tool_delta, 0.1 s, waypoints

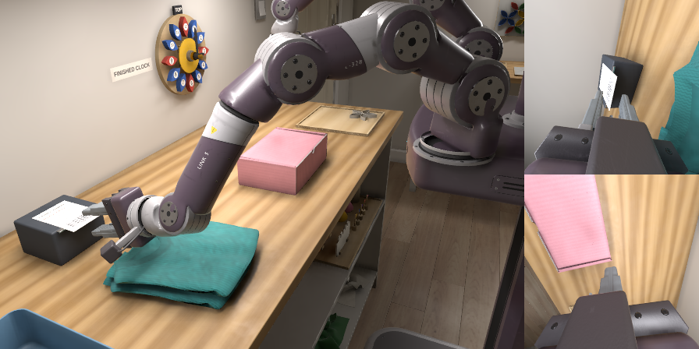R 31 307 1161, -12 99 6, -90 -13 42, 0. L -320 407 672, -84 31 45, 27 95 -14, 32. Base. Camera 492, -1 43 90, 100 3 0

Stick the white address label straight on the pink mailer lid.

R500500500 L500498524501500500500 B500500500
